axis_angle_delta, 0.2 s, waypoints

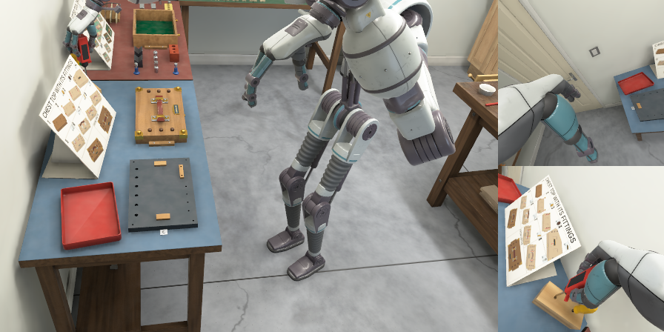R 829 -642 1043, 5 -10 -99, 95 31 2, 35, tips 27 29 154, 30 85 155, 5 84 155. L 646 427 1415, 0 0 -100, -100 0 0, 119, tips 21 14 152, 30 -130 154, 6 -130 154. Base. Camera 1180 1109 1906, -45 -63 -64, -86 51 10

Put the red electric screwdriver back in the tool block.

right position: 0.0 0.1 -0.5; rotation: -0.99 -0.17 0.01 2.4; gripper: 2.0; thumb: 0.3 3.8 -1.3; index: -0.1 -2.5 -0.8; middle: 0.1 -1.3 -0.5
left position: 0.0 0.0 0.0
base: 0.0 0.0 0.0
